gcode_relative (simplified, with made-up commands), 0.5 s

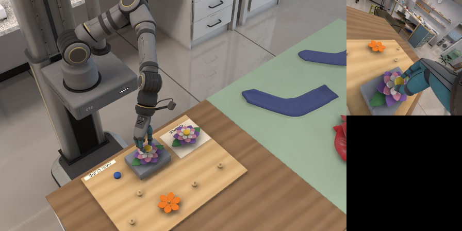R 492 -1 91, 16 6 -98, 34 -94 0, 11, tips 13 22 105, 13 55 106, 5 37 57. Base. Camera 1142 -400 1083, -53 42 -74, 63 78 -1

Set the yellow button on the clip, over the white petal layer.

G91 G1 X0.5 Y-1.3 Z-11.1 A0.0 B0.0 C0.0 S0.0
